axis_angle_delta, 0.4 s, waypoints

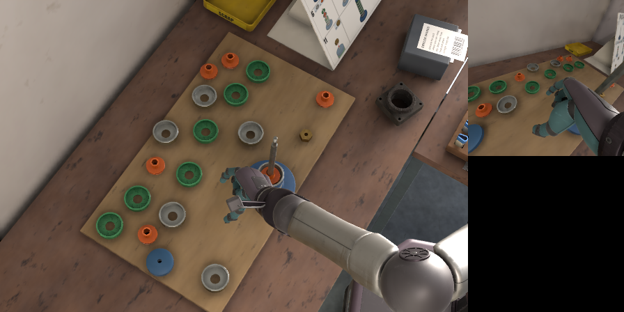R 625 -19 102, 46 14 -88, 30 -96 0, 51, tips 15 2 125, 15 91 125, 7 43 74, -10 40 66, -21 39 59. Camera 515 514 1500, 7 -41 -91, -98 -20 1

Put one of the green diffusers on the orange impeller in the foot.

position: 9.2 -6.6 -2.9; rotation: 0.21 -0.48 0.85 1.4; gripper: 5.0; thumb: 0.0 0.0 0.0; index: 0.0 0.0 0.0; middle: 0.0 0.0 0.0; little: 0.0 0.0 0.0
